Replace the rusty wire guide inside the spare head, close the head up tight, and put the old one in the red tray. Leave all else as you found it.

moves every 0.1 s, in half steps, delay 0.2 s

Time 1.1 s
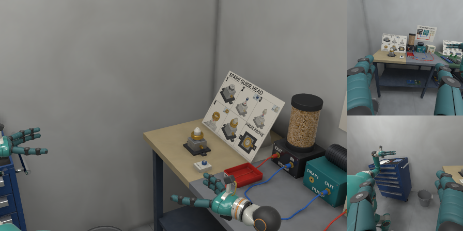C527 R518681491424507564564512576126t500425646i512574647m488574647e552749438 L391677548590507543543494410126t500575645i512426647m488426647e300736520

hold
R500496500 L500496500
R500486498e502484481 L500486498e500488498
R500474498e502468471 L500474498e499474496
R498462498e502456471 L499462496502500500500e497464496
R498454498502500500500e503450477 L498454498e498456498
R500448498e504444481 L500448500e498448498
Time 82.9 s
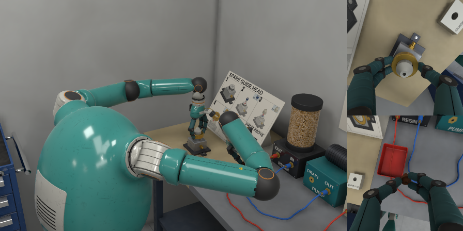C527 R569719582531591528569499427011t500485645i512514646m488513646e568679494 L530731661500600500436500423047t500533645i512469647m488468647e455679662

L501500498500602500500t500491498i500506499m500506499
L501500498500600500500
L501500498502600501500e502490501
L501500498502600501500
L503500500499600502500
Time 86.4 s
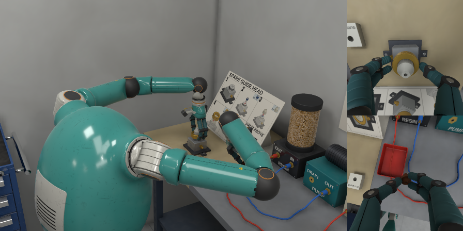C527 R569719582531591528569499427011t500485645i512514646m488513646e568679494 L530731661500600500450500587058t500539646i512463647m488463647e455676662

L500500500500392500500
L500498500500394500500
L498502499498394499500
L500500500498392499500
L500500500500394500500e502502501
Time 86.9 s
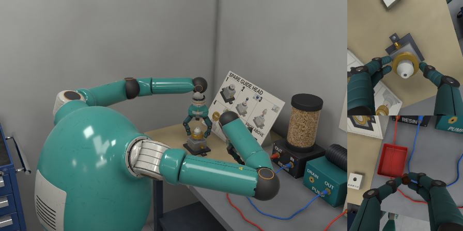C527 R569719582531591528568499427011t500485645i512514646m488513646e568679494 L530731661500600500400500504058t500539646i512463647m488463647e455677662

L500500500500394500500
L500500500498396499500
L500498500498404499500
L500500500500414500500t500496500i500504500m500504500
L500500500500434500500t500495500i500505500m500505500
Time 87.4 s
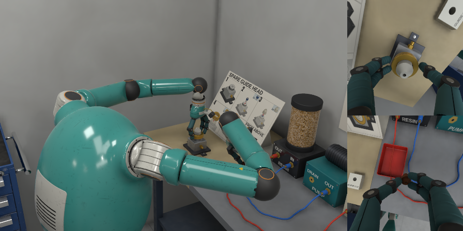C527 R569719582531591528569499427011t500485645i512514646m488513646e568679494 L530732661500600500444500417058t500539646i512463647m488463647e455679662

L500500500500454500500t500495500i500505500m500505500e500498500
L500502500500476500500t500499500i500501500m500501500
Lt500494498i500504499m500504499
Lt500486497i500509498m500509498
L500500500500500500500t500481495i500513497m500513497
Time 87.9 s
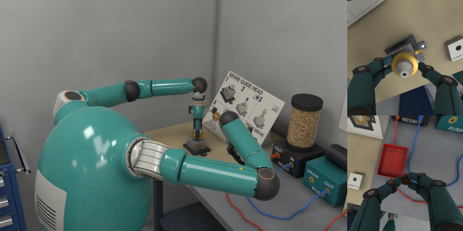C527 R569719582531591528569499427011t500485645i512514646m488513646e568679494 L530732661500600500495500400051t500535646i512467647m488467647e455680661

Lt500483496i500512498
L500498500500504500500i500512498m500513498
L502498501500524500500t500485497m500512498
L502500501500546500500t500486497i500511498m500511498
L500500500500572500500t500486497i500510498m500510498
L500500500500594500500t500487497i500509498m500509498
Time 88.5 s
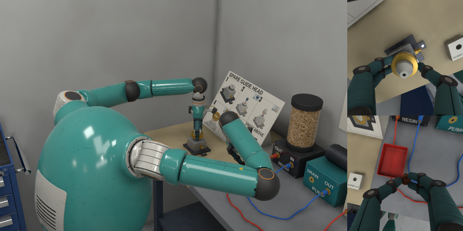C527 R569719582531591528569499427011t500485645i512514646m488513646e568679494 L530732661500600500488500401048t500533645i512468646m488468646e456680661

L500500500502604501500i500508499m500509499
L502500501502606501500t500488498e499488502
L502500501500608500500
L502500501500610500500
L502500501500610500500i500507499m500507499
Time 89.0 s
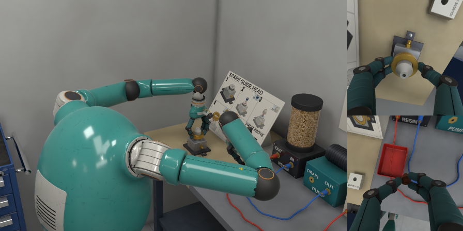C527 R569719582531591528569499427011t500485645i512514646m488513646e568679494 L530732661500600500417500444048t500534645i512468646m488468646e455678662

L503500500500610500500t500488498
L503500500500608500500i500506499e500490500
L503500500502610501500m500506499
L501500498502610501500t500489498
L501500498500610500500
